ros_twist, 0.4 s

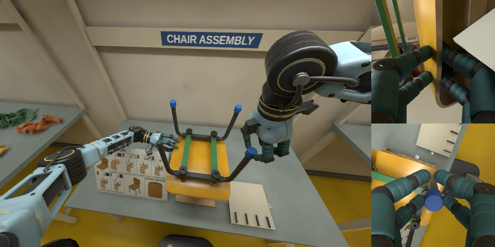R 343 -172 1226, 6 -20 -98, -95 -30 0, 3, tips 19 -10 129, 19 9 128, -19 19 131, -19 -18 131. L 511 88 979, -11 -98 -17, 10 16 -98, 1, tips 18 10 130, 19 -7 130, -19 -7 130, -19 11 130. Base. Camera 136 7 1502, 72 6 -70, 8 -100 0

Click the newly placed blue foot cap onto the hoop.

right_twist: {linear: {x: -0.001, y: -0.001, z: 0.013}, angular: {x: 0.00, y: 0.00, z: 0.00}}
right_gripper: {position: 0.014}
right_thumb: {thumb_x: 0.000, thumb_y: -0.021, thumb_z: 0.010}
right_index: {index_x: 0.000, index_y: 0.034, index_z: 0.015}
right_middle: {middle_x: 0.000, middle_y: 0.027, middle_z: 0.014}
right_ring: {ring_x: 0.000, ring_y: -0.032, ring_z: 0.014}
left_twist: {linear: {x: 0.000, y: 0.000, z: 0.000}, angular: {x: 0.00, y: 0.00, z: 0.00}}
left_gripper: {position: 0.000}
left_thumb: {thumb_x: 0.000, thumb_y: 0.000, thumb_z: 0.000}
left_index: {index_x: 0.000, index_y: 0.000, index_z: 0.000}
left_middle: {middle_x: 0.000, middle_y: 0.000, middle_z: 0.000}
left_ring: {ring_x: 0.000, ring_y: 0.000, ring_z: 0.000}
cmd_vel: {linear: {x: 0.000, y: 0.000}, angular: {z: 0.000}}
